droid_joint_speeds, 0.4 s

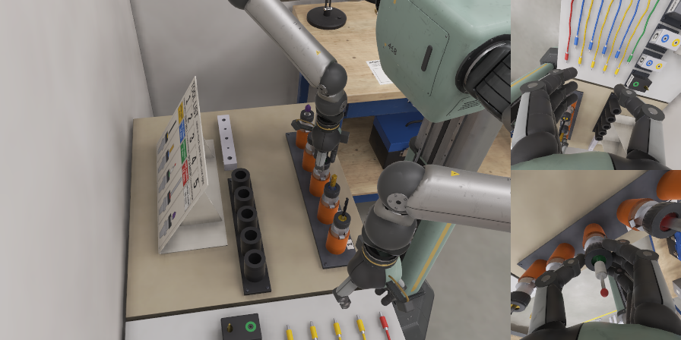R joints 97 8 -123 133 -62 -11 -21, 265 -65 1000, -6 -5 -100, -63 -77 7, 35, tips 0 -23 144, 23 18 144, 0 30 147, -23 17 145. L joints 126 71 -128 122 -81 8 -42, 417 385 1135, -1 0 -100, 100 0 -1, 56, tips 0 38 145, 23 -36 146, 0 -36 147, -23 -36 146. Torso joints 906. Base. Camera 760 699 1951, -24 -62 -74, -94 35 1

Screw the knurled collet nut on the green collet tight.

[-0.12, 0.25, 0.08, 0.03, -0.02, -0.05, 1.90, 0.84, 0.000, 0.000, 0.000, 0.000, 0.000, 0.000, 0.000, 0.000, 0.000, 0.000, 0.000, 0.000, 0.00, 0.00, 0.00, 0.00, 0.00, 0.00, 0.00, 0.56, 0.000, 0.000, 0.000, 0.000, 0.000, 0.000, 0.000, 0.000, 0.000, 0.000, 0.000, 0.000, 0.000, 0.000, 0.000, 0.000]
